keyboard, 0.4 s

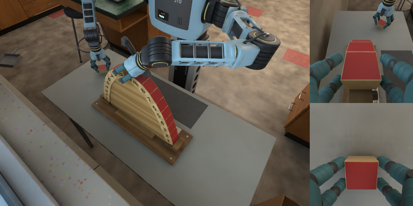R -327 725 835, 0 100 0, 96 0 29, 41, tips 18 -28 131, 19 29 132, -19 29 132, -19 -29 132. L -116 451 502, -57 69 45, 62 0 79, 52, tips 18 34 131, 19 -34 131, -19 -34 131, -19 34 131. Base. Camera 1520, -1 79 61, 100 1 0

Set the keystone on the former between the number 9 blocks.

R> d1 r5 x16 thumb 0 4 -1 index 0 -6 -2 middle 0 -5 -2 ring 0 7 -2 L> d2 r3 s2 z16 thumb 0 -1 0 index 0 2 0 middle 0 2 0 ring 0 -2 0
